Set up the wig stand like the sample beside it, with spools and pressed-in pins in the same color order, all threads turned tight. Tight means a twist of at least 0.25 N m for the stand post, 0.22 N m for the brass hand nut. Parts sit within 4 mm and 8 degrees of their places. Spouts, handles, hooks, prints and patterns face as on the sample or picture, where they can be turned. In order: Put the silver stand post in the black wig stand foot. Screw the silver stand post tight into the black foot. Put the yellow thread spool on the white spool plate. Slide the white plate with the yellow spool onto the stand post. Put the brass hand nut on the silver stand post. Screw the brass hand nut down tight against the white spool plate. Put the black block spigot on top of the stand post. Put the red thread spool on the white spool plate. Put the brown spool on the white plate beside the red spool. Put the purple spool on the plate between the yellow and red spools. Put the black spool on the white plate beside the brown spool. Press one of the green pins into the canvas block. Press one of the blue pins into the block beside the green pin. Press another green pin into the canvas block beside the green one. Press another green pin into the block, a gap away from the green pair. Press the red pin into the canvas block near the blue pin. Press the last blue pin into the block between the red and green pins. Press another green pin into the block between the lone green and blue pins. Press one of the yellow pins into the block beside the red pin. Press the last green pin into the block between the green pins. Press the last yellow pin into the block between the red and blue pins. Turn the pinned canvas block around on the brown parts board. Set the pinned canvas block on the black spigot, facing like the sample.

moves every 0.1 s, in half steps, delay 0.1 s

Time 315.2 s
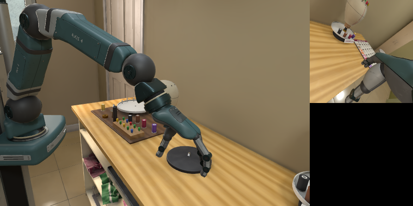C518 R522567360500600501586500450096t515488623i521606624m504606625e421491412

hold
R500494500
R500482500e500484500
R500466500e500466500
R500454500e500454500
R500446500e497454501
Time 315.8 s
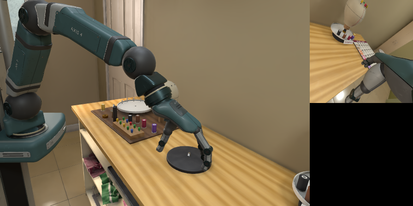C518 R522562360501600501586500450096t515488623i521606624m504606625e421487413

R500448500e497456501
R500456500e500458500
R500460500e500458500
R500460500e500458500
R500458500e500458500
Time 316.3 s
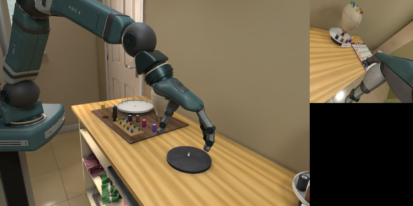C518 R522550360500600501586500450096t515488623i521606624m504606625e420476413

R500462500e500458500
R500472500e503458499
R500486500
hold
hold
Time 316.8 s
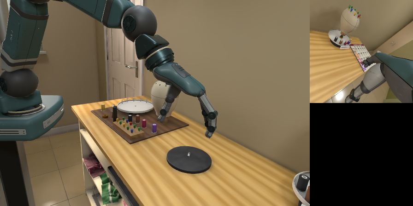C518 R522543360500600501586500450096t515488623i521606624m504606625e421466412

hold
hold
hold
B500500506
B500500515
B500500528
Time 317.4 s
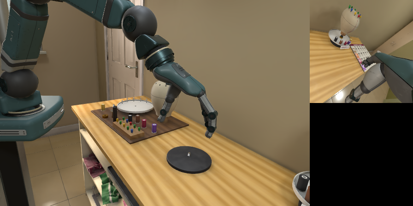C518 R522543360500600501587500450096t515488623i521606624m504606625e421466413

R499500502 B500500539
B500500550
R501500503 B500500559
B501500567
B501500573
